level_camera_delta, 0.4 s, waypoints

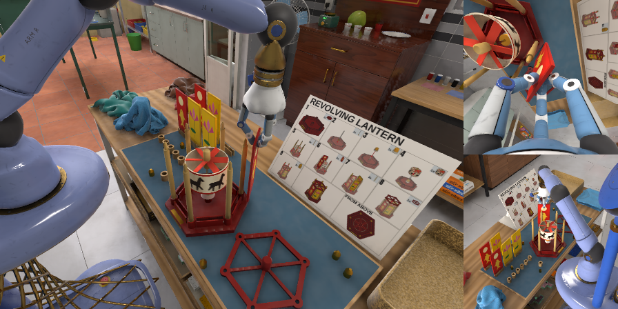R 76 338 487, -3 100 1, 96 3 -27, 1, tips 0 -11 146, 5 5 145, -5 5 145. Base. Camera 1396, 2 62 79, 100 -4 0

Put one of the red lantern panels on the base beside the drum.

R470517471500515500514t500521487i479485481m521485482 B500500500
